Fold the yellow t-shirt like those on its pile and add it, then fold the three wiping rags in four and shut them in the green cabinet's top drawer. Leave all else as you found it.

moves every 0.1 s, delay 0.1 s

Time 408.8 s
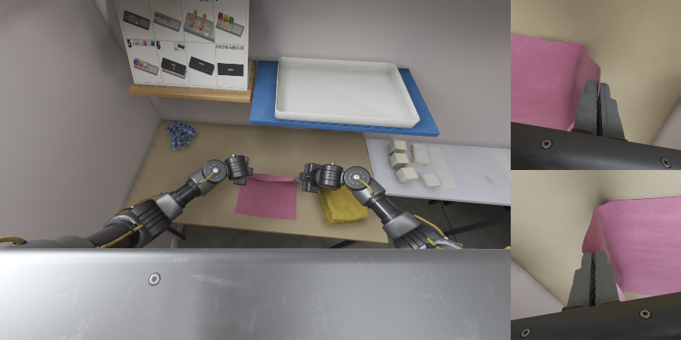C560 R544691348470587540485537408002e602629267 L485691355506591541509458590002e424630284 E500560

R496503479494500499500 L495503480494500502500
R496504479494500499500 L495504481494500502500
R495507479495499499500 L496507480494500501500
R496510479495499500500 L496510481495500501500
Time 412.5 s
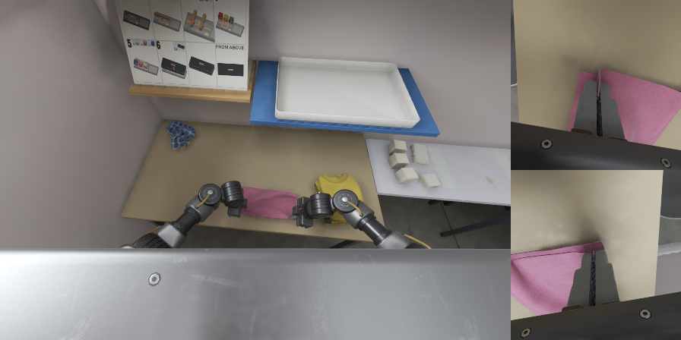C560 R539711312471595510487506401002e599634256 L478711321501600509512490599002e429639263 E500560

R504500499
R504500499
R503500499
R503500499
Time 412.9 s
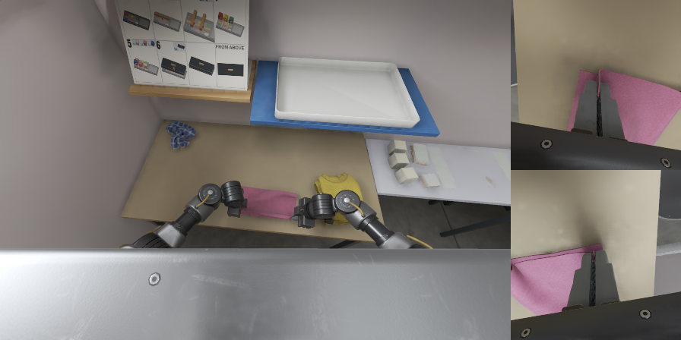C560 R540711311471595510487506401002e600633255 L479711321501600509512490599002e429639263 E500560

R502500500
hold
hold
R501493506502500500500 L500494505502500500500
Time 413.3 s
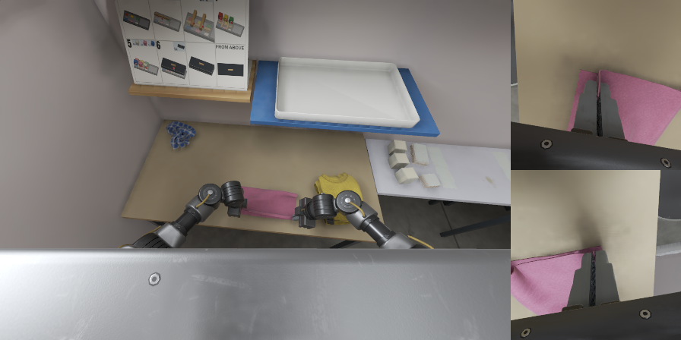C560 R541711311471595510487506401002e600633255 L479711321501600509512490599002e429639263 E500560

R501486512503501500500 L501487511504500500500
R502480517504501500500 L501482515505500500500
R502481517504501500500 L501482515505500500500
R502481517505500500500 L501482515505500500500
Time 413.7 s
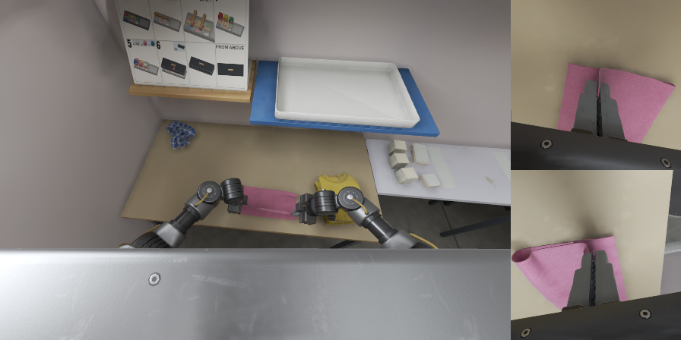C560 R541706316471595514486510401002e601633257 L479706325502599514512486598002e428639264 E500560

R502481516505500500500 L501482515505500500500
R501480516504501500500 L501482514505500500500
R501480516504501500500 L501482514505500500500
R502481517504501500500 L501483515505500500500
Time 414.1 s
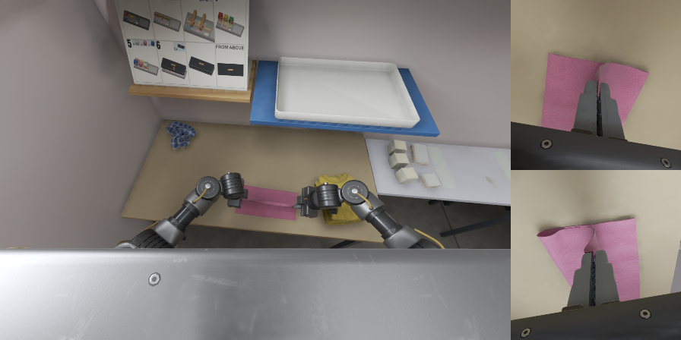C560 R541699322471594519486516402002e602631259 L480700331502598521511479597002e427638266 E500560

R502482518505500500500 L501484516505500500500
R502483519505501500500 L502485517505500500500
R502483518504501500500 L502484517505500499500
R503483518504501500500 L502484516504500499500
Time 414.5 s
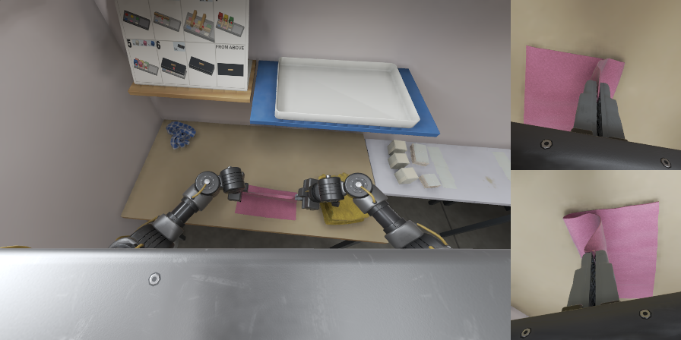C560 R542692328471592525485522404002e603630262 L480694337502596527511473596002e427637268 E500560

R503482518505500499500 L501484516504500500500
R503483518505501499500 L502485516505500500500
R502484516504501500500 L501486515505500500500
R500493504501500500500 L500494503501500500500
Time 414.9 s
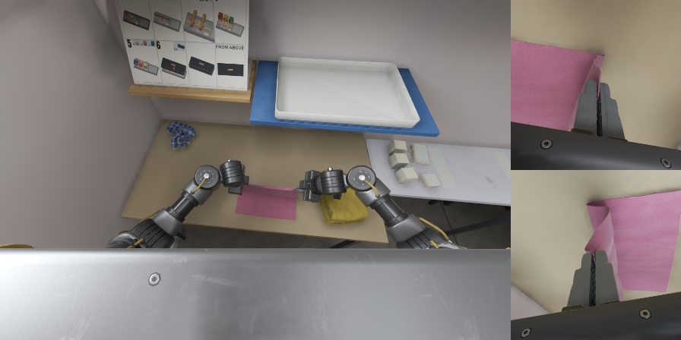C560 R543686335472591531484527405002e604629265 L481688343503595532511467594002e427636272 E500560

R499503489498499500500 L498502491497500500500
R498510479495499500500 L498509481495500501500
R498511476495499501500 L497510480495500501500
R497510477495499500500 L497511479495500501500
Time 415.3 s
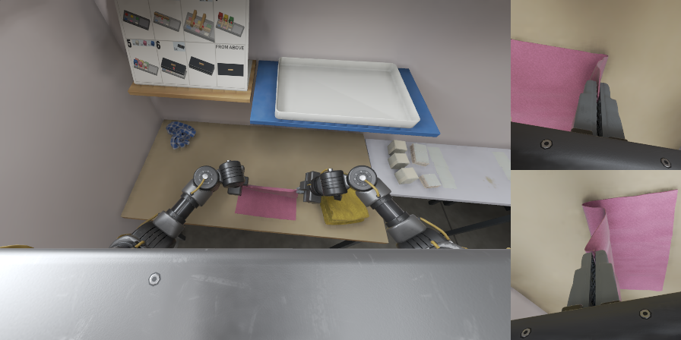C560 R542687331471592527485524404002e604629265 L481689339503596529511471595002e428637269 E500560

R497511478495499500500 L497511481495500500500
R498513482495500500500 L498513483495500500500
R498515484496500500500 L498514486496500501500
R499516486496500499500 L498515487496500501500
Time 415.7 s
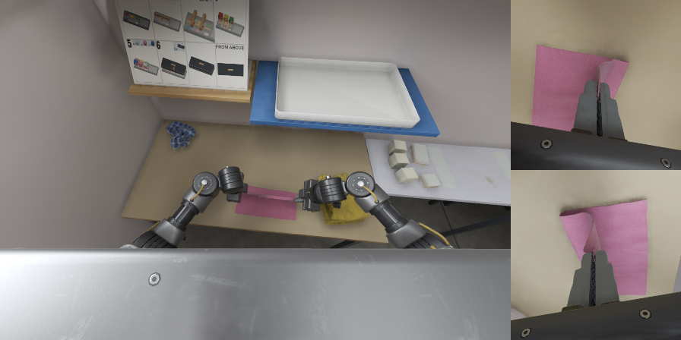C560 R542692323471593522485518403002e604630261 L480694332503597522512477597002e430639264 E500560

R499517486496499499500 L498515488496500501500
R499517486 L498515488496500500500
R499517486497499500500 L498516487496500500500
R499516486497500500500 L498515487496500501500
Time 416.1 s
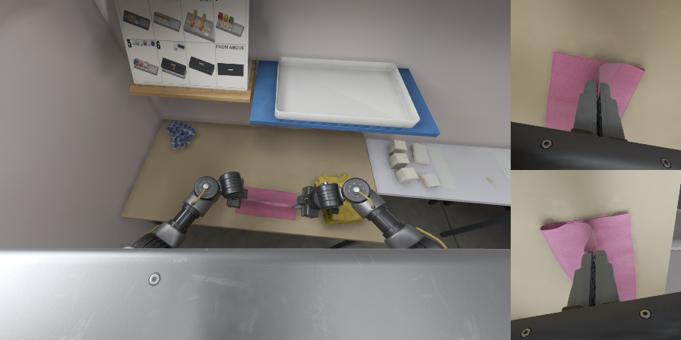C560 R541698319471594518486514402002e603631259 L479699328502598518512482598002e429639263 E500560

R499516487496500500500 L498515487496500501500
R499515489 L499513491497500501500
R499512493498500500500 L499512493497500500500
R500511494498500500500 L499511495
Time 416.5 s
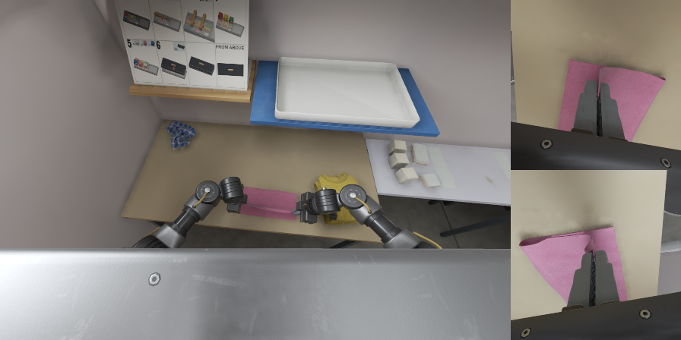C560 R541704314471595514487510401002e602632257 L479704324501599514512486598002e429639262 E500560

R500511495 L499510495498500500500
R500512495498500500500 L499510496
R500512495 L499510496498500501500
R500511495498499500500 L499510495498500501500
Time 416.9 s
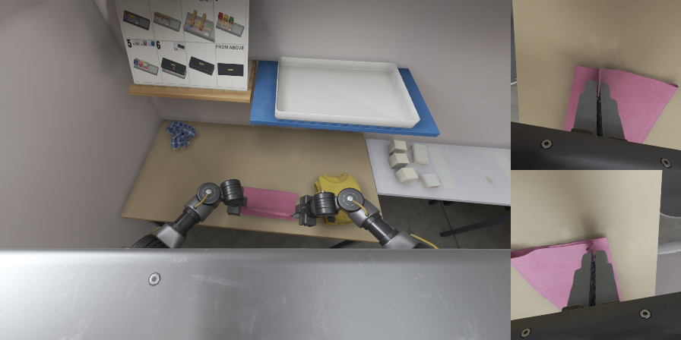C560 R540708313471595512487508401002e601633256 L479708322501599512512488599002e429639262 E500560

R501510495 L500510495
R501507497 L500506497499500500500
hold
hold
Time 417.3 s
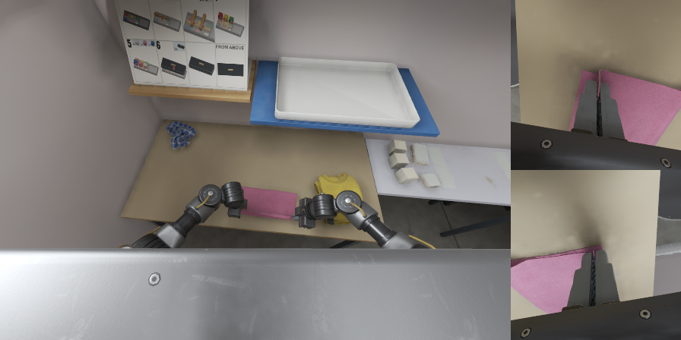C560 R541711311471595510488507401002e601633256 L479711321501600510512490599002e428639263 E500560

hold
hold
R500500500500500500528 L499500500500500500528
hold
hold
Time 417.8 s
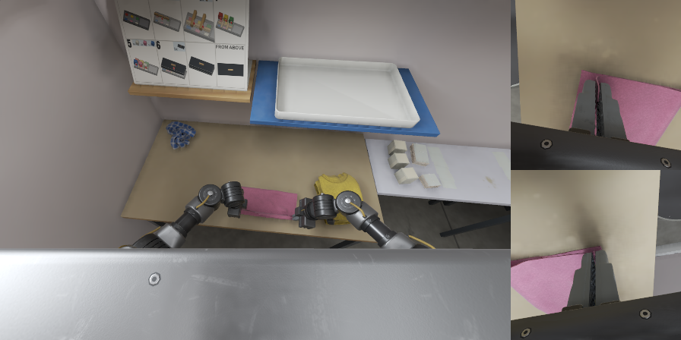C560 R541711311471595510487507401007e601633255 L478711321501600510512490599011e428639263 E500560

hold
L501500500
hold
hold
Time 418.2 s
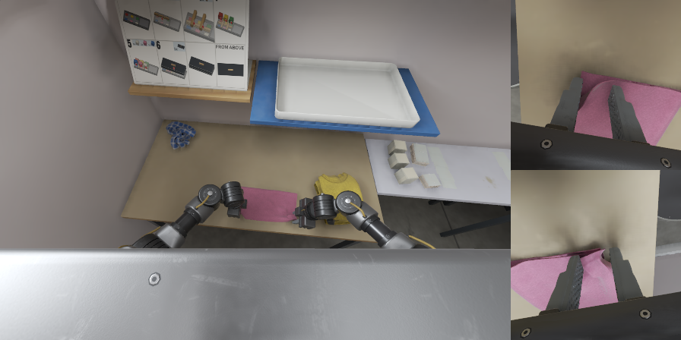C560 R541711311471595510488507401030e601633255 L478711321501600510512490599030e428639263 E500560

hold
R500498499 L500499499
R500495498500501500500 L500496497500499500500
R500492497 L499495495
R500491497500501500500 L499494494
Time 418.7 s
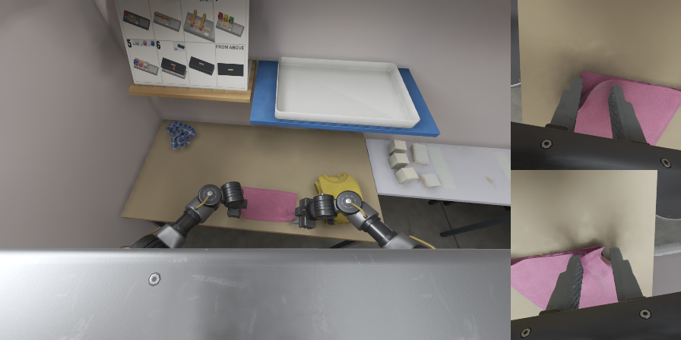C560 R541710311471595510487507401030e601633255 L479710320501600510511490599030e428639262 E500560

R500491497500501500500 L499494494
R500491498 L500493494
R496491499500505500500 L497492496501497498500
R491491501500511499500 L492491499502491496500
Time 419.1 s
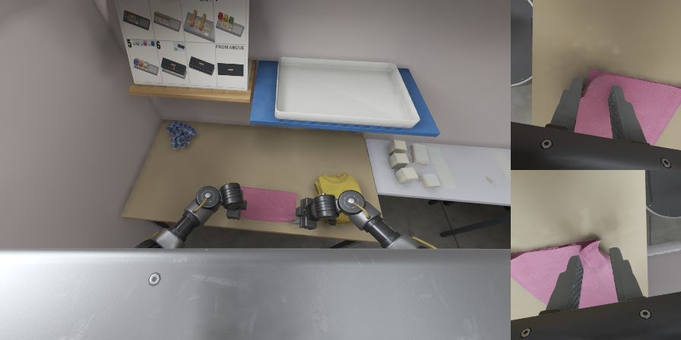C560 R540707310471595511484507401030e602633254 L478708318502599510510490599030e428640258 E500560

R486492502499516497500 L486489502503487495500
R483491503499518496500 L484488503504485494500
R483491503499519496500 L484488504505485494500
R484491503500519496500e475511492 L484488504505485494500
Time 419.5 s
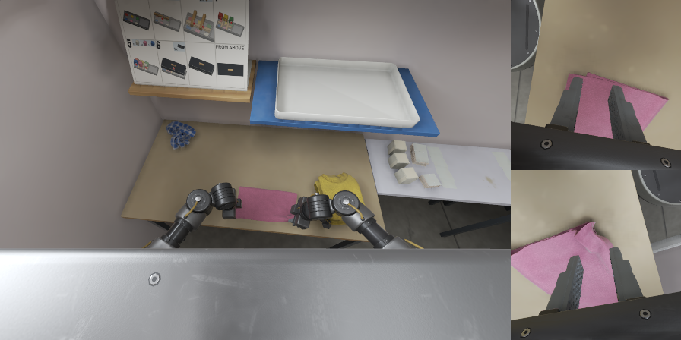C560 R536704311477596515466507406030e597635253 L474704319506599515494486599030e426641253 E500560

R485492503500519496500 L485488504504485494500
R484492503500519497500 L486487504504485494500
R484492502499519497500 L486488504504485495500e489499487
R484491502499519496500 L485488504505485495500
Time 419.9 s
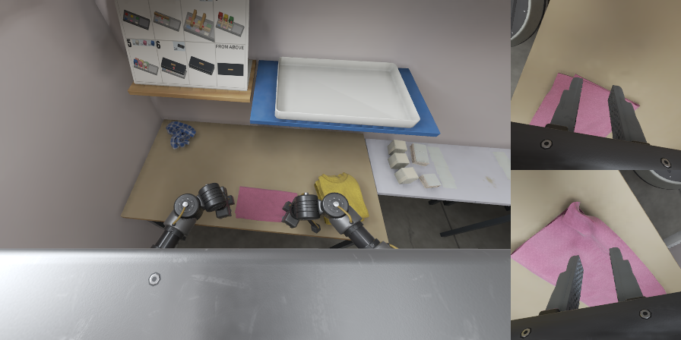C560 R529700312486597520442508419030e585639250 L467698320510597522471481594030e423642244 E500560

R484491503500519496500 L484488505505485494500
R484491502500518496500 L483488504504485494500
R485491502500518496500 L484487504504485494500
R485491502499518497500 L485487504504485495500
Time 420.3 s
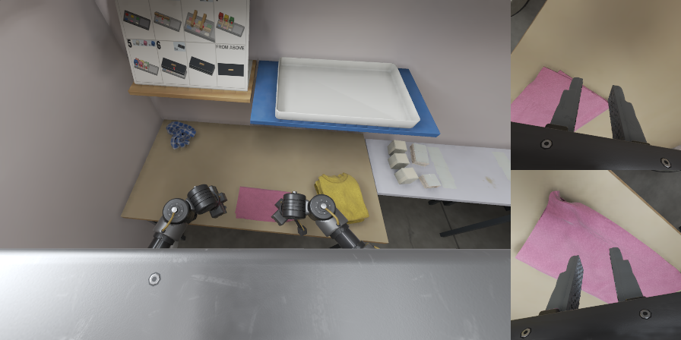C560 R523697312496598521425511435030e577641249 L461694322512595530452479585030e420642239 E500560

R482494504500518499500 L483488509505484494500
R476500507502516503500 L481489517505483494500
R471504510504515506500 L479491524506483493500
R470506512504514508500 L479490527506483493500
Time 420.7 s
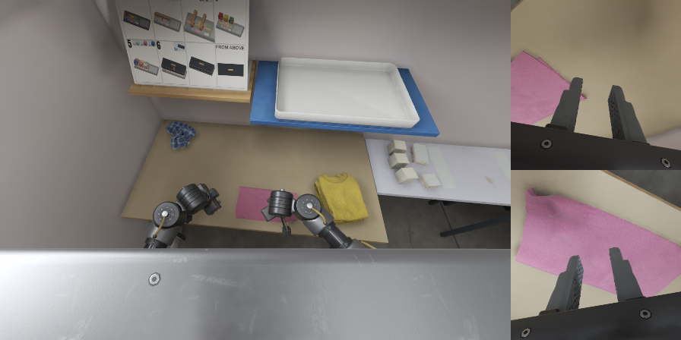C560 R516696314500597523413511451030e573641253 L456690326512592538435479573030e418641236 E500560

R470506511504513509500 L478491528506483493500
R470506510504513510500 L478490527506483493500
R470506510505514509500 L477490527506482494500
R470506511505514509500 L477490526506482494500
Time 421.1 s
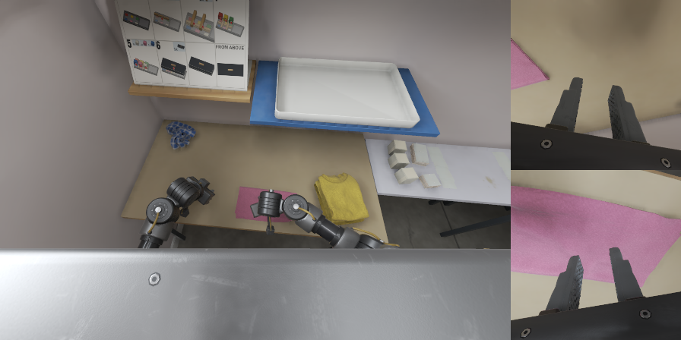C560 R505698318494596528405503468030e574639263 L447687336511587547419481556030e418641237 E500560

R470506511505513509500 L477490527506482493500
R470506511504513509500 L477490527506483493500
R470506510504513509500 L477490527506483493500
R469505511504514509500e480496515 L476490526505483493500
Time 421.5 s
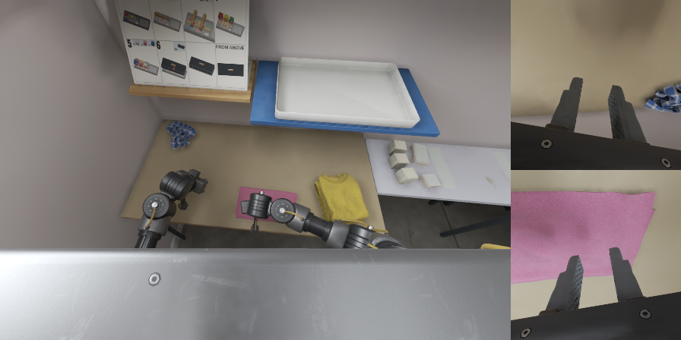C560 R494701322489593535401494485030e570637270 L439683346507583556407485534030e418641240 E500560

R471506510504514509500 L477490526505482493500
R470505511504514509500 L477490527506482494500
R476504509504511507500 L482493521505486495500
L489495512503492497500
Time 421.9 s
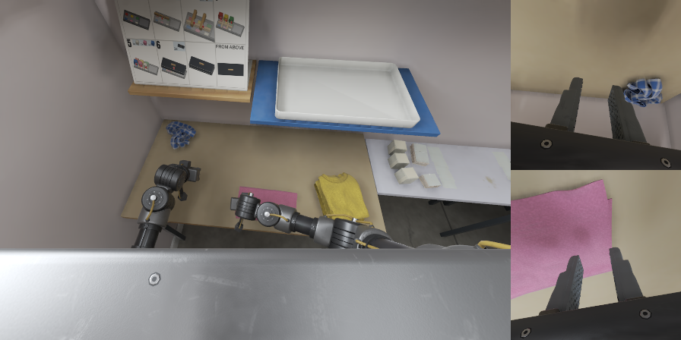C560 R481703327485589543402482504030e559635275 L429679357500578563401492510030e419641246 E500560

hold
R500500499
hold
hold
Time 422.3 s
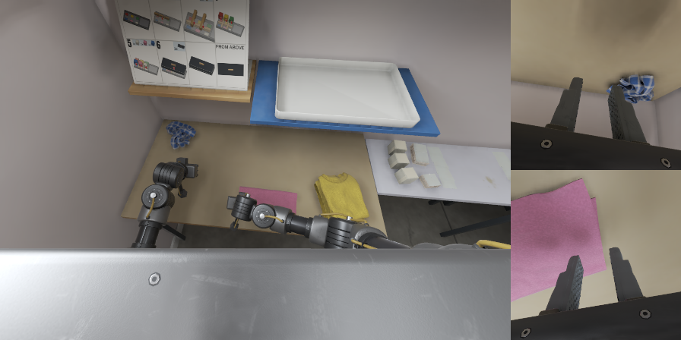C560 R480703327485588544402481506030e558635275 L428679358500577563400494507030e420641246 E500560

hold
Re502498504
Re503495511
Re505492517
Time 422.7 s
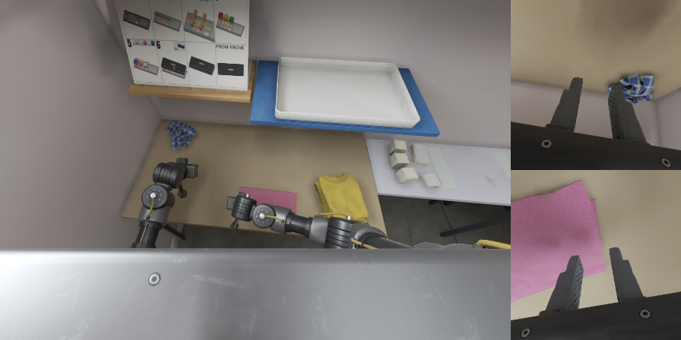C560 R480703327485589544402481505030e559635276 L429679358500577563400493507030e420641246 E500560

Re504491519
R500503501499501497500e494492515
R498509502496502491500e477494508
R496513503495504486500
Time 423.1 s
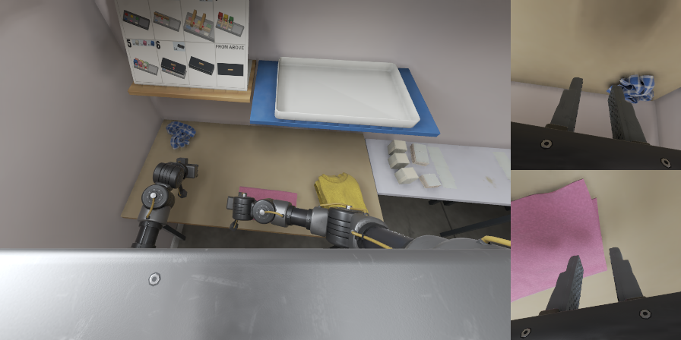C560 R480705328489590543401485507030e556631283 L428679358499577563400493507030e419641246 E500560

R495515503494504483500
R497513502495504486500
R499510502
R501508502
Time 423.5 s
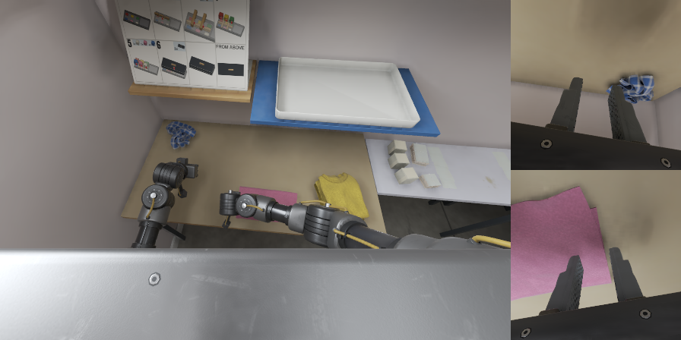C560 R479709329507592538401502512030e544629283 L429679358500577563400493507030e420641246 E500560

R501507502
R501507502500500500500e494496504
R500507501e494495505
R499505502e495496505
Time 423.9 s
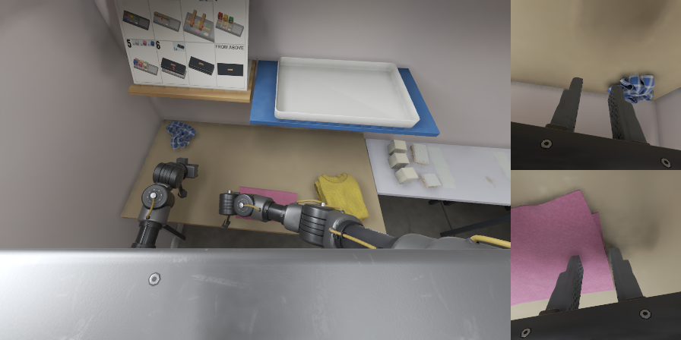C560 R479712330507592538401503512030e540628284 L428679358499577563400493507030e420641246 E500560

hold
R500501500
hold
L500500500
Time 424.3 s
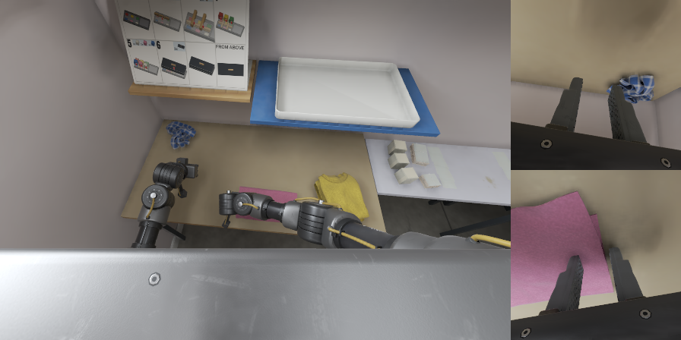C560 R479713330508592537401503512030e539627284 L428679358499577563400493507030e420641246 E500560

R500501500500500500497
R501501500
R502501500500500500497
hold
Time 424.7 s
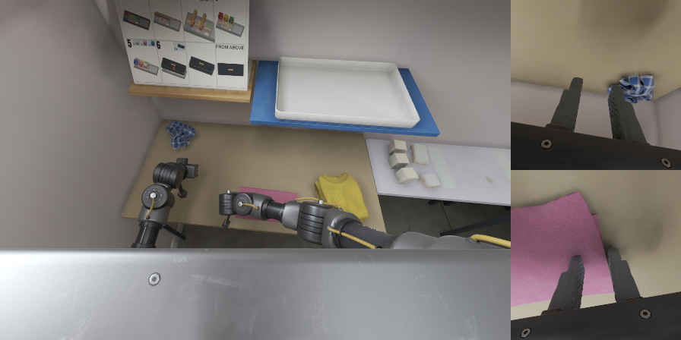C560 R479713330508592538401504512025e539627284 L428679358500577563400493507030e420641246 E500560

R502501500500500500497
hold
R502501499500500500497
R503501499
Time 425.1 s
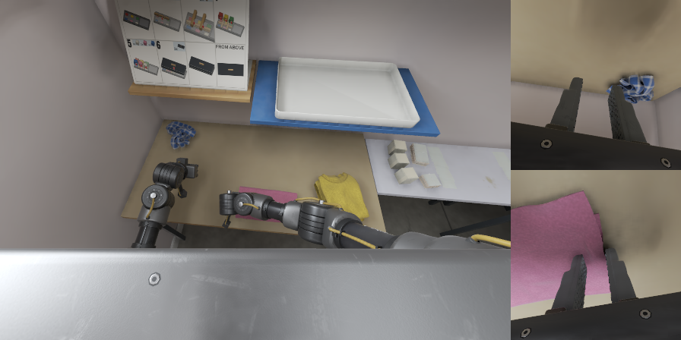C560 R480713330508592538401504512020e540627284 L428679358500577563400493507030e420641246 E500560

R503501499500500500497
R503501500
R503502500500500500497
R503502500
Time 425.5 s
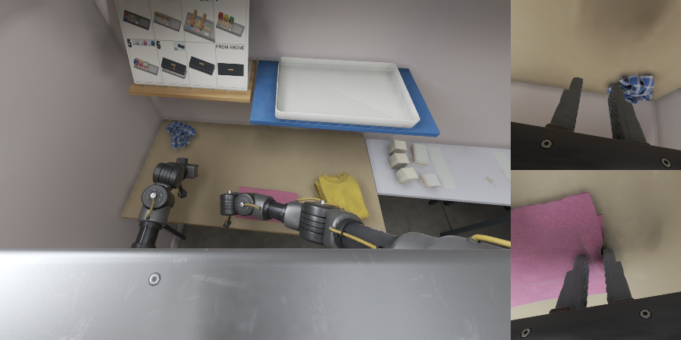C560 R480713329508592538401503512015e541627284 L428679358500577563400493507030e420641246 E500560

R503501500500500500497
hold
R503502500499500500497
R503502499
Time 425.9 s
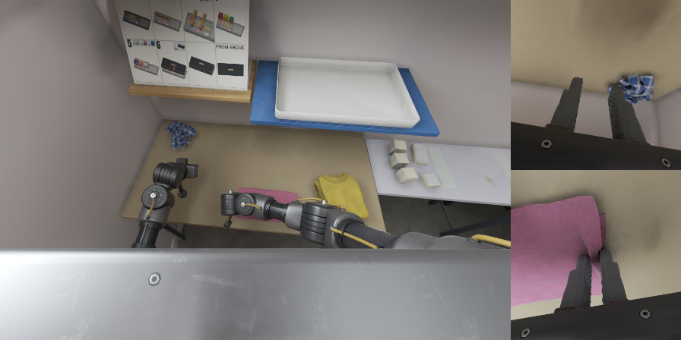C560 R481713329507592538401503512008e542628284 L428679358500577563400493507030e420641246 E500560

R503502499500500500497
R504502499
R504502500
R504502500
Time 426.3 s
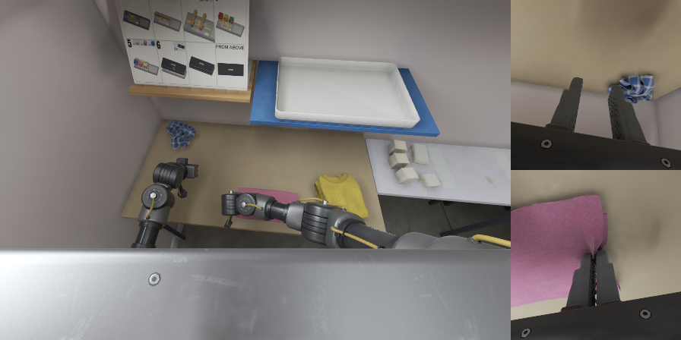C560 R481713329507592538401503512003e542628284 L428679358500577563400493507030e420641246 E500560

R504502500
R504502500499500499496
hold
hold
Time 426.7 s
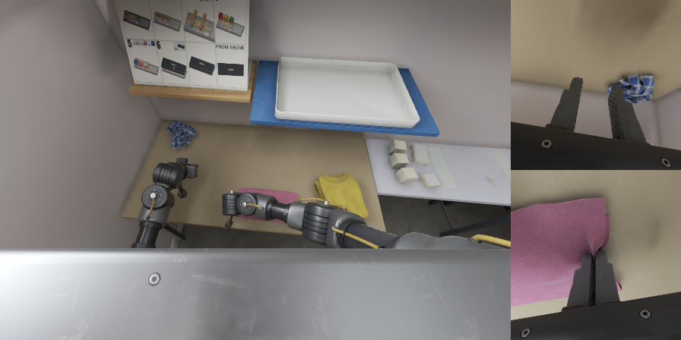C560 R482713329507592537401503512002e543628284 L428679358500577563400493507030e420641246 E500560

R502502500500500500508
hold
hold
hold
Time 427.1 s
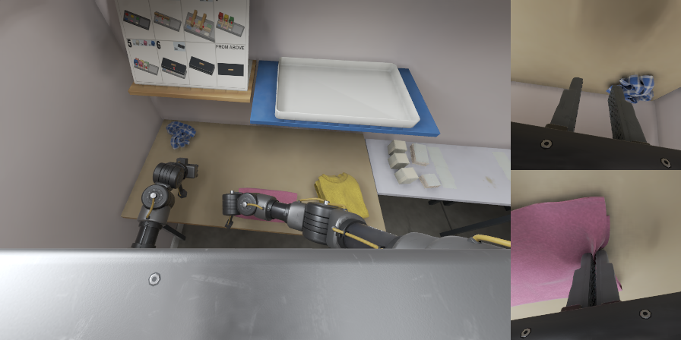C560 R482713329507592537401503511003e543628284 L428679358500577563400493507030e420641246 E500560

hold
hold
R502502500500500499490
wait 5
R504498500500500502500
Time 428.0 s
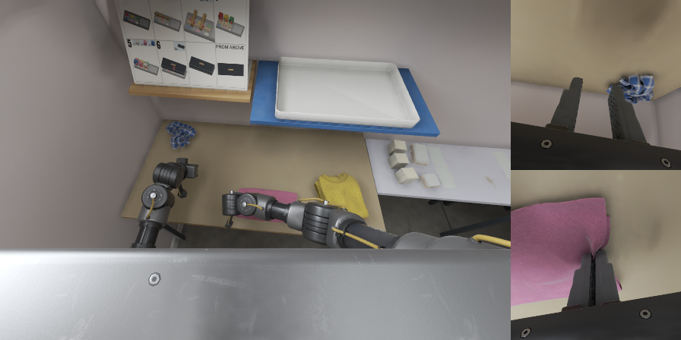C560 R482713329507592538401503511002e543628284 L428679358500577563400493507030e420641246 E500560

R505494500500500503500
R506491500500500504500
R505489499500500505500
R505489499500499505500
